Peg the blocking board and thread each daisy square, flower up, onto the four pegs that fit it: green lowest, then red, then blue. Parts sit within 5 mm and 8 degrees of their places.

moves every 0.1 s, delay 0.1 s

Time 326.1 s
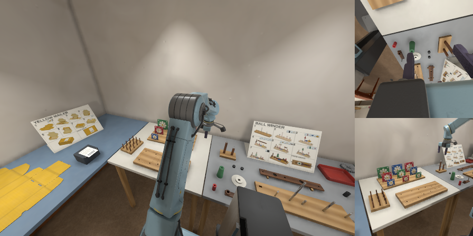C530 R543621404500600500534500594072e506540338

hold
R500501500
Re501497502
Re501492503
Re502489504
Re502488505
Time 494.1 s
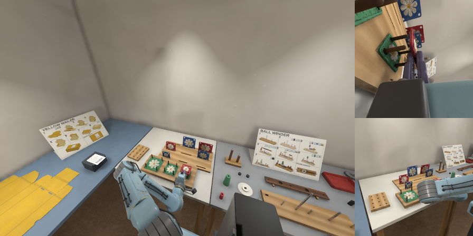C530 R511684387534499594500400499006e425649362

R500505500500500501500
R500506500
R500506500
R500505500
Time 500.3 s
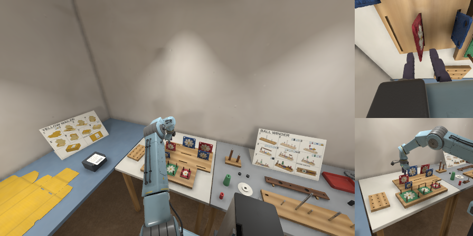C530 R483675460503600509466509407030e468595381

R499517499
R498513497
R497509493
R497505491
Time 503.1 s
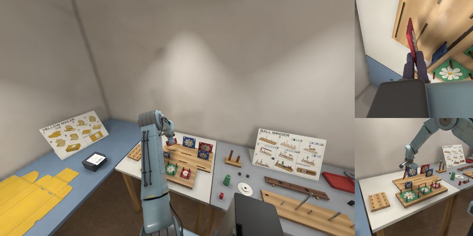C530 R484667449510593536539530413006e468571369

R503491479515469482500
R502492477516471480500
R501494475516473479500
R499496474515476479500
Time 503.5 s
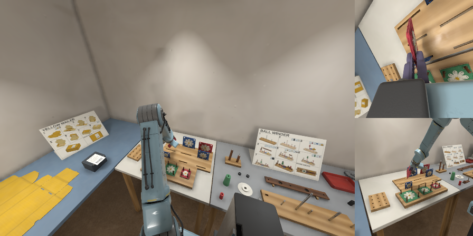C530 R485663440512578561581528449006e471559361

R500499474514478478500
R499501473514480476500
R499503471513482474500
R499505470513484471500
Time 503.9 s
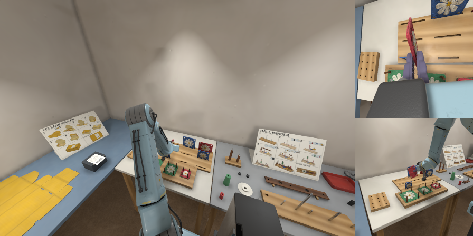C530 R485663427512559580598503482006e461558358

R498508469512486468500
R498511469511488465500
R498514469509490463500
R498516471507493462500
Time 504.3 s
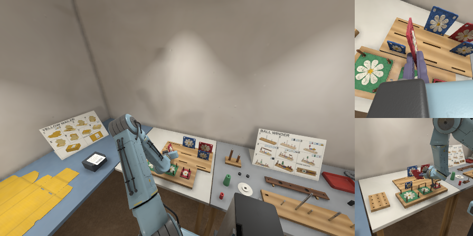C530 R484667413518538591590456500006e441572360

R499518473506496462500
R499519476505498461500
R499519478504499461500
R499519481503500462500e461571473
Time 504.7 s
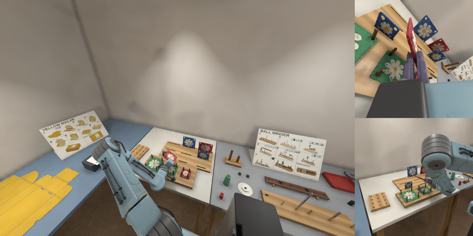C530 R483674402528517594551414501006e417602355

R500519484501501465500
R500518488500502471500
R500515491500502480500
R500511496500501490500
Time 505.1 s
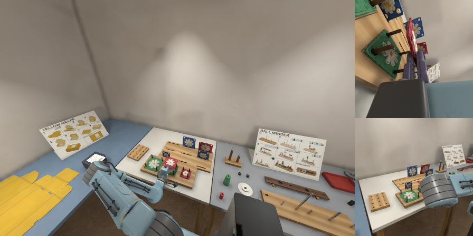C530 R483681395533501594505400499006e403628344

R500506500
hold
R500501500
hold
hold
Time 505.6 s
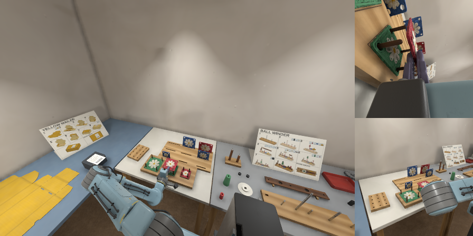C530 R483683395534499594500400499006e402634342

hold
R500501500
R501503500499500500500
R501505500499501500500
R501506500
R501506500
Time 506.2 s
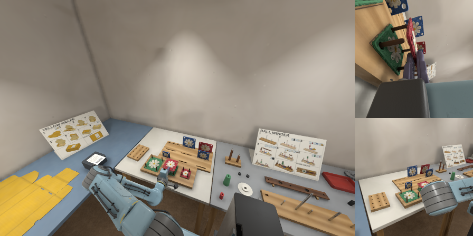C530 R483685395534500594500400500006e402634342

R501506500
R500506499
R499506499e503504502
R500505500e502503502
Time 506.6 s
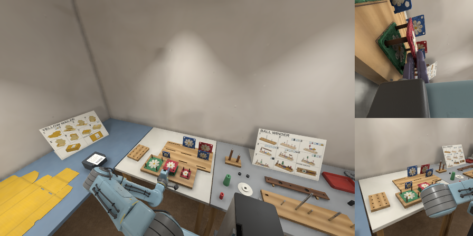C530 R484687395535500594500400500006e402637342

R500505501e502504501
R500506500
R500506500
R500505500
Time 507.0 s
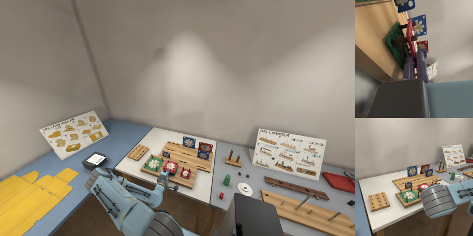C530 R483690395535500594500400500006e403639342

R500503500
hold
hold
R500500500500500500524
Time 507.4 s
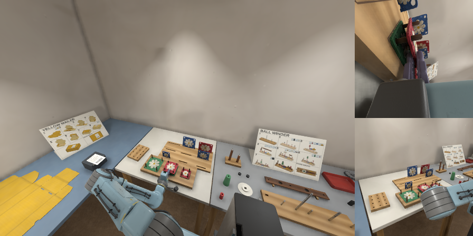C530 R483691395535500594500400500006e403640342

hold
hold
hold
hold
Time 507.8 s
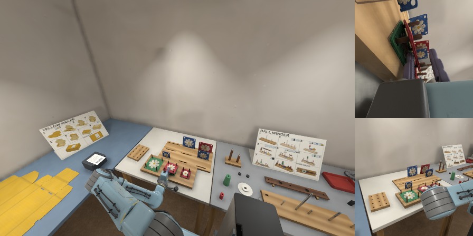C530 R483691395535500594500400500030e403640342

R499500498
R498499495
R497499492
R496500489
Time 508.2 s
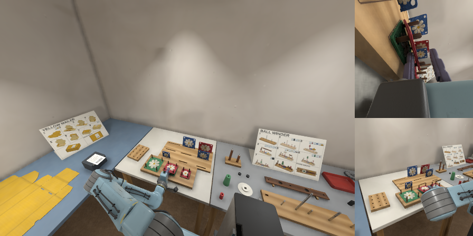C530 R483691393535500594500400500030e403640341

R495499487
R496497487
R499491488501502505500
R503484489502506511500e499472505
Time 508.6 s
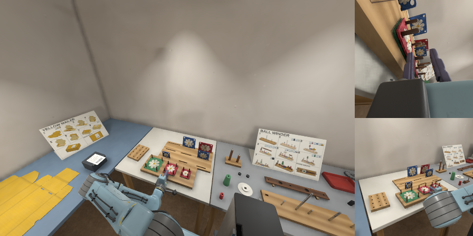C530 R481690388535500594501400500030e400641336

R509480493502509517500
R515478498502511522500
R521478505503514526500
R525481511503516529500e538430539
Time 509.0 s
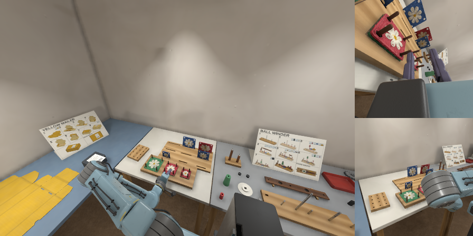C530 R486681385547509588529404494030e401625342

R530484517502517532500e556423543
R534486521502517534500e569421539
R536488525502518534500e580423531
R538490528502519534500
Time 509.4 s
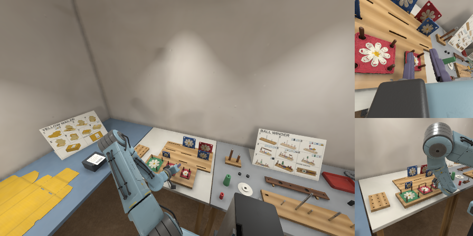C530 R500675393558532575567429478030e424593359

R539491530501519533500
R540491531501520533500
R538492532500521531500
R537493532499522529500
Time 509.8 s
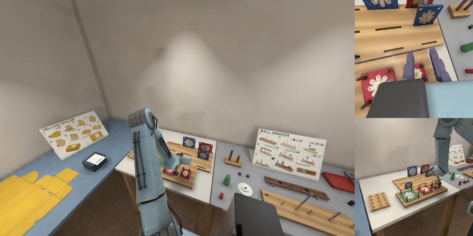C530 R517671407555560558583469453030e460567364

R533494529500521527500e549486496
R531495528500521525500e538495500
R530496527500521523500
R528497529501521523500
